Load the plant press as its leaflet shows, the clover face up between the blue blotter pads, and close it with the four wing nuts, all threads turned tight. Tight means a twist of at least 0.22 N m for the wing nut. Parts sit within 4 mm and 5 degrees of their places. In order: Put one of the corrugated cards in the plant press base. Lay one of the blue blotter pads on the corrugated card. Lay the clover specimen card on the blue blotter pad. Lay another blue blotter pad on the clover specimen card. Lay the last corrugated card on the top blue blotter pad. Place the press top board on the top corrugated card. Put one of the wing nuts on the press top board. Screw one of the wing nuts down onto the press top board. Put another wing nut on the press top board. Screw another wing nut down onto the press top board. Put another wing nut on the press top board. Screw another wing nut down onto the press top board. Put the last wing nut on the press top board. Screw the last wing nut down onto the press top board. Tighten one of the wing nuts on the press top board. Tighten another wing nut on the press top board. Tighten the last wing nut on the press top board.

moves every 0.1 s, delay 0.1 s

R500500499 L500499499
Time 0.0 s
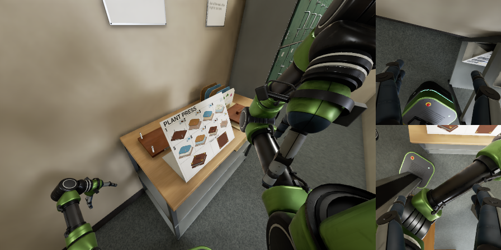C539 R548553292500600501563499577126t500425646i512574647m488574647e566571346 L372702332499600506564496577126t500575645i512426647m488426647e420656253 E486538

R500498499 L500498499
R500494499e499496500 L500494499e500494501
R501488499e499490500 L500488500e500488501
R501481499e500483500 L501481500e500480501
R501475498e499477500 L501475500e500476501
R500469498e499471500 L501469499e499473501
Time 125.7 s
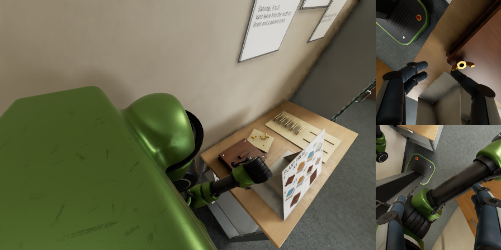C547 R572550195501600500587499451126t500425646i512574647m488574647e628569187 L573666312507599492540505592045t500533646i512471646m488471646e494660286 E566546

L480500509500500500500t500496499
L485500516
L490500520t500499500
L498501522
L505501521t500502501
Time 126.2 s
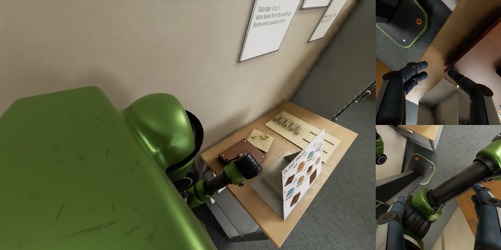C547 R572550195501600500587499451126t500425646i512574647m488574647e628569187 L566666317507599492540505591038t500526645i512471646m488471646e488660285 E566546

L511501517t500504501
L516500512t500505501
L518500506t500505501
L519500500t500505501
L518500493t500505501
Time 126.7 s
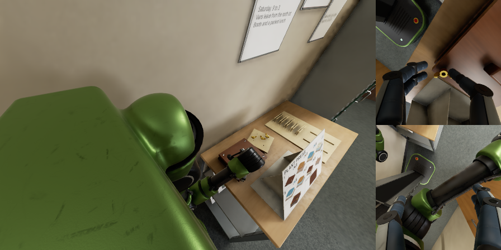C547 R572550195501600500587499451126t500425646i512574647m488574647e628569187 L572667322506599492540505592041t500529645i512471646m488471646e494660287 E566546

L515500487
L510499483
L504499480
L497499480t500498499
L491500481t500497499
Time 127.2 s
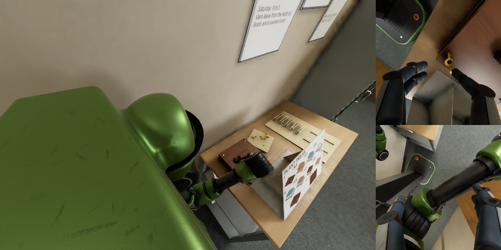C547 R572550195501600500587499451126t500425646i512574647m488574647e628569187 L577667316507599492540505592047t500535646i512471646m488471646e498660288 E566546

L485499485t500495499
L481499490
L478499496t500494499
L478500503t500494499
L480500511t500495499
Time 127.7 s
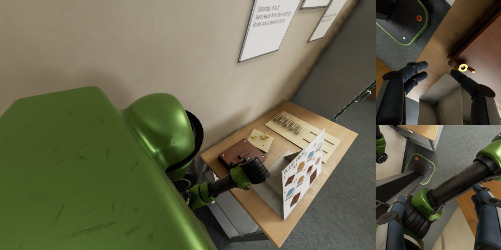C547 R572550195501600500587499451126t500425646i512574647m488574647e628569187 L571667312507599492540505591043t500531645i512471646m488471646e492660286 E566546

L484500517t500497500
L491500520
L498501521
L506501520t500502501
L512501517t500504501
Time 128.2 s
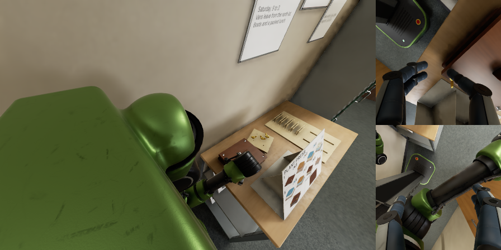C547 R572550195501600500587499451126t500425646i512574647m488574647e628569187 L567667318507599492540505591037t500525645i512471646m488471646e489660285 E566546

L516500512t500505501
L519500506t500506501
L519500499t500506501
L518500493
L514500487t500504500
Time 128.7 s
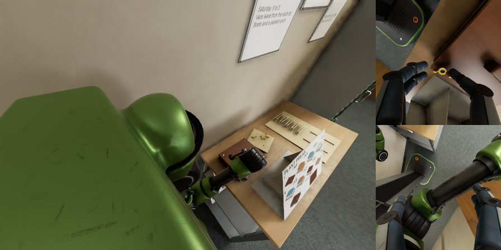C547 R572550195501600500587499451126t500425646i512574647m488574647e628569187 L574667322506599492540505592042t500530646i512471646m488471646e495660288 E566546

L509499483
L503499480
L497499480t500499500
L490499481t500497500
L485499484t500496499
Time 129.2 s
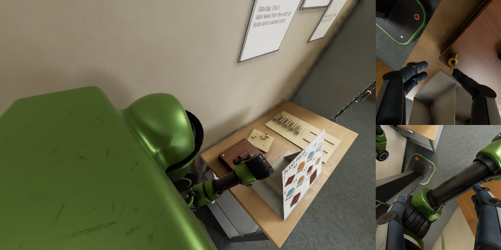C547 R572550195501600500587499451126t500425646i512574647m488574647e628569187 L576667315507599492540505592047t500535646i512471646m488471646e497660287 E566546

L481500490t500494499
L478500496t500493499
L478500504
L480499511t500495499
L486500517t500497500
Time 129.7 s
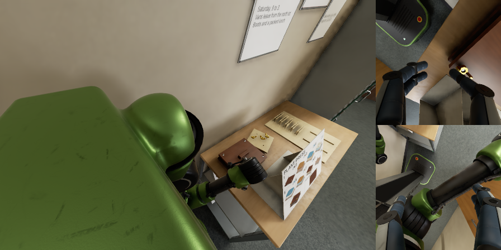C547 R572550195501600500587499451126t500425646i512574647m488574647e628569187 L569667312507599492540505591041t500529645i512471646m488471646e490660286 E566546

L492500521
L499501522t500501501
L505501520t500503501
L512501516t500504501
L516501511t500505501
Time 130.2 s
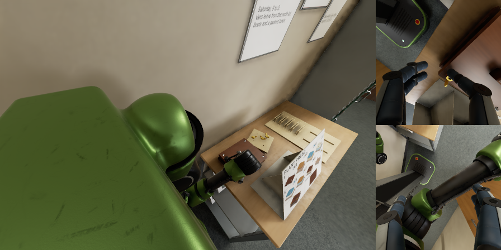C547 R572550195501600500587499451126t500425646i512574647m488574647e628569187 L568667320507599492540505592037t500525645i512471646m488471646e490660286 E566546

L519500505t500506501
L519500499t500506501
L517499492
L514500487t500503500
L509499483
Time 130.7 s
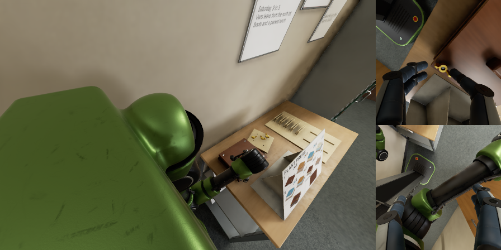C547 R572550195501600500587499451126t500425646i512574647m488574647e628569187 L575667321506599492540505592044t500532646i512471646m488471646e496660288 E566546

L504499480
L496499480
L490500481t500497499
L484499485
L481499490t500495499
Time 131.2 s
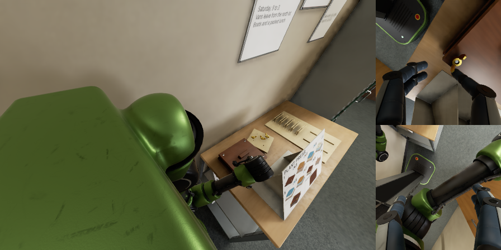C547 R572550195501600500587499451126t500425646i512574647m488574647e628569187 L575667313507599492540505592046t500534646i512471646m488471646e496660287 E566546

L478499498t500494499
L478500504
L481500512t500495500
L485500517
L492500521
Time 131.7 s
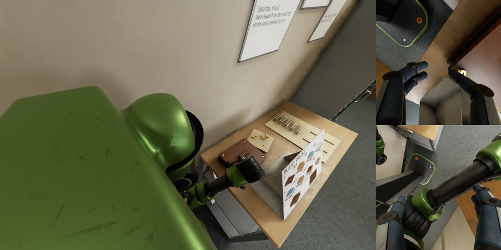C547 R572550195501600500587499451126t500425646i512574647m488574647e628569187 L568667314507599492540505591039t500527645i512471646m488471646e488660285 E566546

L499501522t500501501
L507501519t500503501
L512501515t500504501
L510500510t500505501
Lt500506501
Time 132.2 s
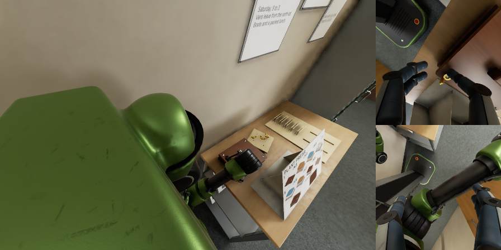C547 R572550195501600500587499451126t500425646i512574647m488574647e628569187 L569668321507599492540505592037t500525645i512471646m488471646e491660286 E566546

Lt500507501
Lt500508501
L500500500t500508501
hold
L500494500t500508500i500497500m500497500
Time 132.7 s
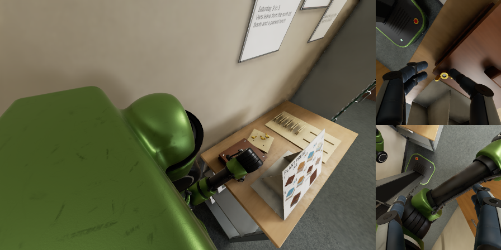C547 R572550195501600500587499451126t500425646i512574647m488574647e628569187 L570667322507599492540505592043t500530646i512471646m488471646e492660287 E566546

L500483499t500507500
L505474507t500507500
L515470521500499500500t500502500
L526474538501498501500t500497500
L536479551501497502500t500495499
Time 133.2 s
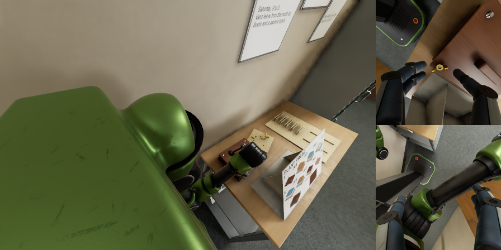C547 R572550195501600500587499451126t500425646i512574647m488574647e628569187 L573660326507599492539505592052t500538646i512469646m488468646e499660289 E566546

L541484559501497502500
L543487563501496502500t500497500
L543491564502496502500
L544495564502496502500
L544503564502496501500
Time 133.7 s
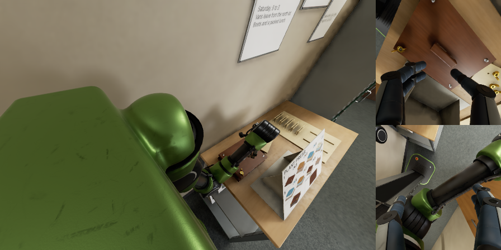C547 R571550195501600500587499451126t500425646i512574647m488574647e628569187 L590654351503600493534505594047t500533645i512468646m488468646e521652303 E566546

L544512563502496501500
L543521562502496501500
L542526560502496501500
L541528559502496501500
L540529557502497501500
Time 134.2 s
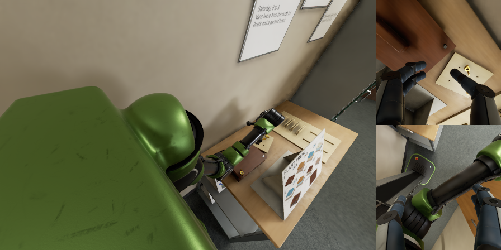C547 R571550195501600500587499451126t500425646i512574647m488574647e627569186 L608660377500600494529505596047t500532646i512468646m488468646e537640318 E566546

L536526551502497500500
L529522541502497500500
L519515528
L510508515
hold
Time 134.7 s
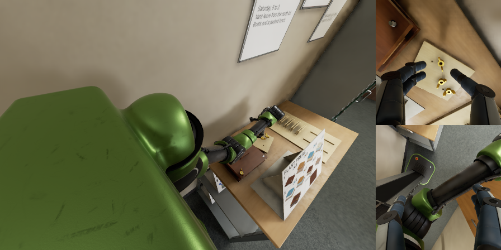C547 R571550195501600500587499451126t500425646i512574647m488574647e627569186 L621670396498600495525505597047t500532646i512468646m488468646e548624329 E566546

hold
hold
hold
L499507499t500496500i500504500m500504500
L499513499501499500500t500495500i500505500
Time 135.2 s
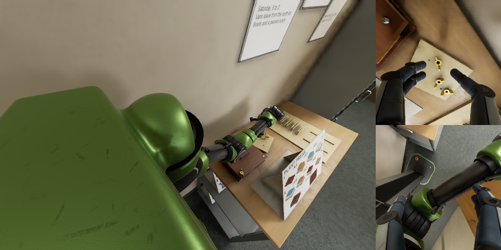C547 R571550195501600500587499451126t500425646i512574647m488574647e627569186 L622670397499600496525504597047t500532646i512468646m488468646e549622330 E566546

L499518498t500495500m500504500
L499519499t500495500i500504500m500504500
L499519499500499500500t500495500i500504500m500504500
L499517499t500495500i500504500m500504500
L499515499t500495500i500504500m500504500
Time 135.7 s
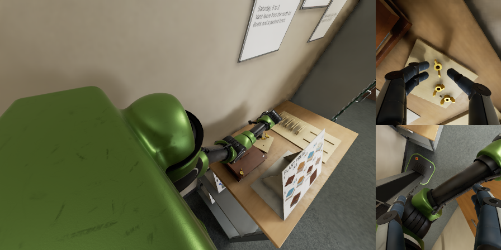C547 R571550195501600500587499451126t500425646i512574647m488574647e627569186 L622678396499600497523503597033t500525646i512475646m488474646e549623330 E566546

L499513499t500495500i500504500m500504500
L499509499t500495500i500504500m500504500
Lt500495500i500504500m500504500
Lt500495500i500504500m500504500
Lt500495500i500504500m500504500
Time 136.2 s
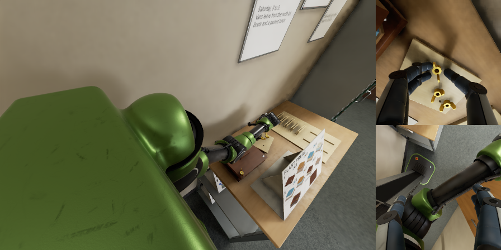C547 R571550195501600500587499451126t500425646i512574647m488574647e628569186 L623682397499600498523503597022t500519646i512480646m488480646e549623330 E566546

L498503498499500500500t500494500i500504501m500504501
Li500504500m500504500
Lt500493499i500505500m500504500
Lt500493499i500506500m500505500
Lt500493499i500505500m500505500
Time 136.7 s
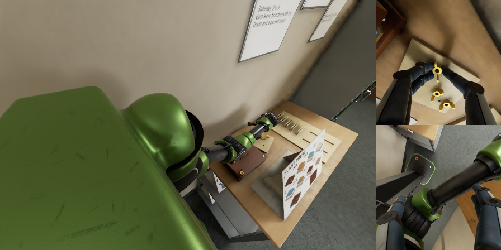C547 R571550195501600500587499451126t500425646i512574647m488574647e628569186 L623681397500600498523502597013t500516646i512486647m488485646e549623330 E566546

Lt500498499i500501500m500505500
L498504497i500500499m500505500
Lt500494498i500504499m500502499
L498498497t500490497i500507498m500504498
L498487497t500487495i500509497m500506497
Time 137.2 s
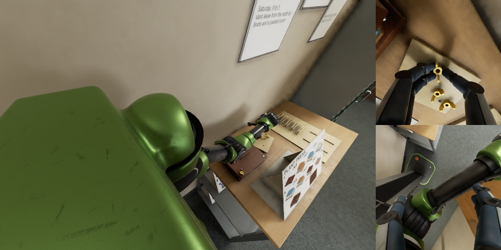C547 R571550195501600500587499451126t500425646i512574647m488574647e628569187 L623682397500600498523502597010t500515646i512488647m488489647e549623330 E566546

L492472494
L483455489499499500500t500493497i500507497m500504498
L468452479499498500500t500494498
L454458469499497500500i500508497m500505498
L444471462499497501500t500493498
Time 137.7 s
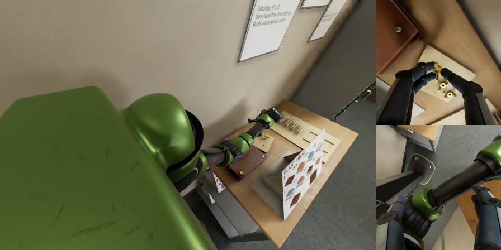C547 R571550195501600500587499451126t500425646i512574647m488574647e627569186 L616668392500600497522503598008t500513645i512487647m488489646e545628327 E566546

L438484457498497501500t500492497i500509497m500506498
L435493456498497501500
L434498455498497501500
L434500455498497501500i500508497m500505498
L434500455
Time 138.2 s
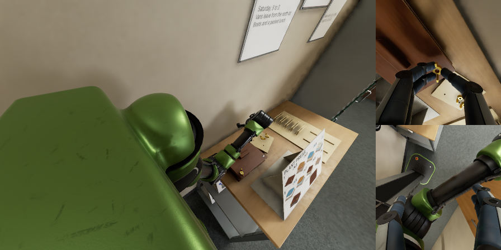C547 R571550195501600500587499451126t500425646i512574647m488574647e628569186 L591663375500600496517504598008t500513646i512488647m488489646e528646315 E566546

L435500456498497501500
L436500457
L443500461498497501500
L453500468
L467500478
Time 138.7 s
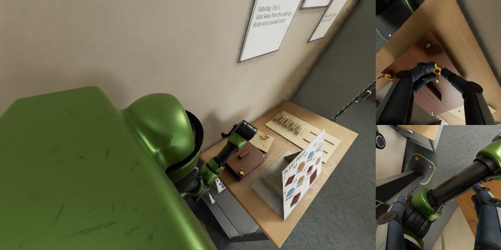C547 R572550195501600500587499451126t500425646i512574647m488574647e628569187 L565663357500600494514506599008t500513646i512488647m488489646e509657301 E566546

L482500488
Lt500494498m500504498
Lt500495498i500507497
L499499499500500501500
hold
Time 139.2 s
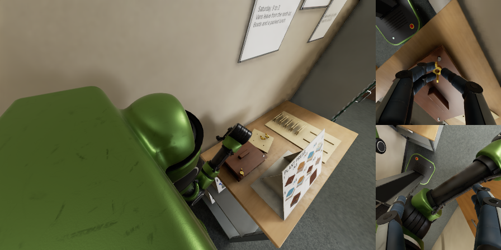C547 R572550195501600500587499451126t500425646i512574647m488574647e628569187 L559663353500600493513507599008t500513646i512488647m488489646e503659297 E566546

Lt500494498i500506498m500503499
L498500500
L495503501
L491505501
L490507501499500500500
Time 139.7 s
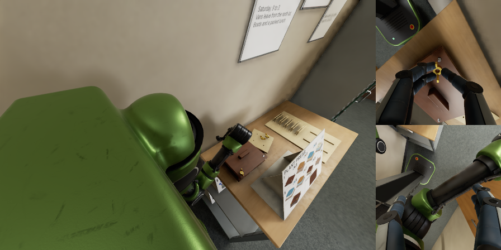C547 R572550195501600500587499451126t500425646i512574647m488574647e628569187 L558663353499600493513507599008t500514646i512488647m488489646e503659297 E566546

L491508501
L494508501
L496507500
L498506500
L499505500
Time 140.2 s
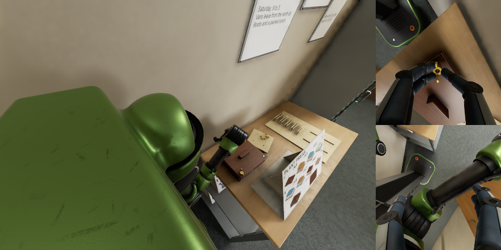C547 R572550195501600500587499451126t500425646i512574647m488574647e628569187 L556667353499600492513508599008t500514646i512488647m488489646e500659295 E566546

L499505500
L499505500
hold
hold
Lt500493498m500504499
Lt500492497i500507497
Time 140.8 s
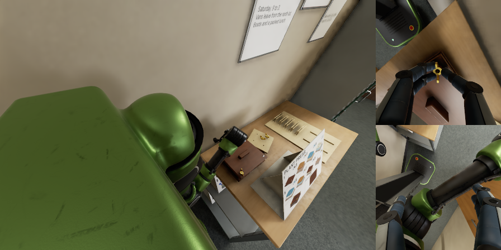C547 R572550195501600500587499451126t500425646i512574647m488574647e628569187 L556668353499600493513507599008t500513646i512488647m488489646e499659294 E566546

Li500508497m500505498
hold
Lt500496499i500504499m500502499
L498499500501499499500t500501500i500500501m500499500
L498497500503499499500t500502500i500498500m500498500
L498496500504500499500t500503500i500497500m500497500
L499496498504500499500t500504500i500496499m500496500
L501496497504500498500t500507500i500492500m500492500
L503497495504500498500t500514500i500485500m500485501
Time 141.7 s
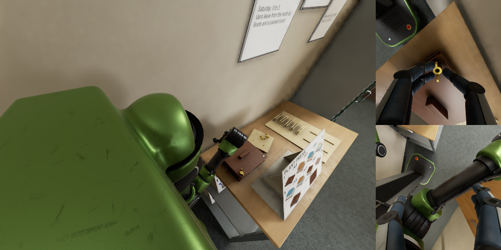C547 R572550195501600500587499451126t500425646i512574647m488574647e628569187 L556667353500600497513503599016t500518646i512485647m488485646e498660293 E566546

L505498494504500499500i500487500
L507499491503500499500m500491500
L509500486
L508500482
L506500478
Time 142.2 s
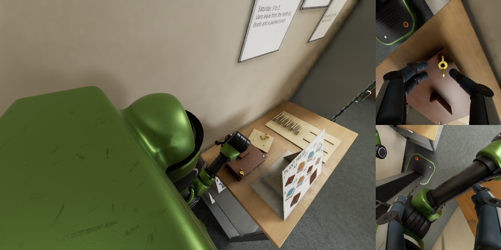C547 R572550195501600500587499451126t500425646i512574647m488574647e628569187 L559667350502600501512498599042t500530646i512471647m488472647e497660291 E566546

L500499478
L494499479t500498499
L488499482
L483500486500500500500t500496499
L480500492t500495499
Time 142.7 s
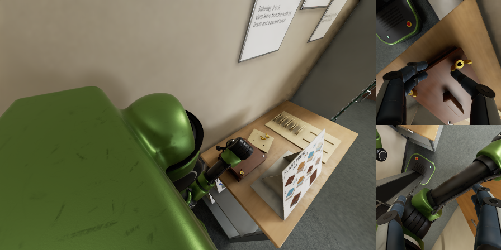C547 R572550195501600500587499451126t500425646i512574647m488574647e628569187 L558667341502600501513498599045t500533646i512471647m488471647e493660288 E566546

L478500499
L479499507
L482500514
L488500518
L494501521
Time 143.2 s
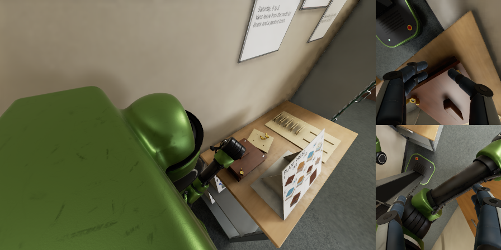C547 R572550195501600500587499451126t500425646i512574647m488574647e628569187 L550667343502600501513498599039t500527645i512471647m488471647e488660285 E566546

L502501521t500503501
L508501519
L513500514t500505501
L517500509t500505501
L518500503t500505501
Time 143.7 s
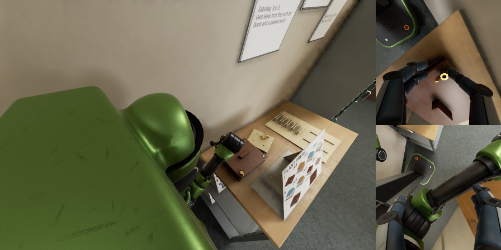C547 R572550195501600500587499451126t500425646i512574647m488574647e628569187 L552667350502600501512499599040t500528645i512471647m488471647e492660288 E566546

L519500497
L516500491
L513499486
L508499482
L502499480t500499500
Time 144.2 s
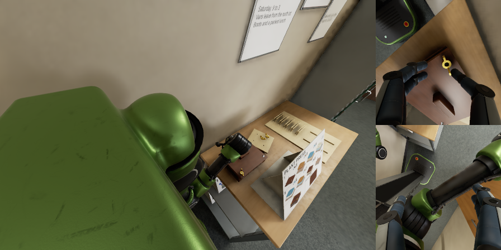C547 R572550195501600500587499451126t500425646i512574647m488574647e628569187 L559667348502600502512498599045t500533646i512471647m488471647e496660290 E566546

L496499480t500497500
L490499482t500496499
L484499486t500495499
L480500491t500494499
L478500498t500494499
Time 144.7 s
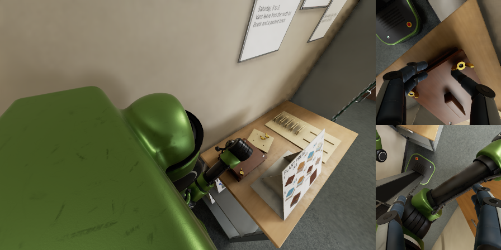C547 R572550195501600500587499451126t500425646i512574647m488574647e628569187 L557667341502600502513498599045t500533646i512471647m488471647e492660287 E566546

L478500505t500495499
L481500512
L486500517
L493500520t500501500
L500501521t500503501
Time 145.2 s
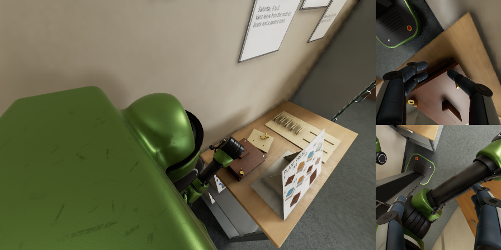C547 R572550195501600500587499451126t500425646i512574647m488574647e628569187 L550667344502600501513498599038t500526644i512471647m488471647e488660285 E566546

L507501519t500504501
L512501516t500505501
L516500511t500505501
L518500505t500505501
L518500498t500505501
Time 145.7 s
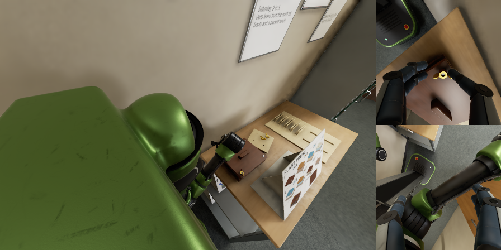C547 R572550195501600500587499451126t500425646i512574647m488574647e628569187 L554668351502600501512499599041t500529645i512471647m488471647e493660289 E566546

L517500492
L514499487
L510499483
L503499481t500499500
L497500479t500497499
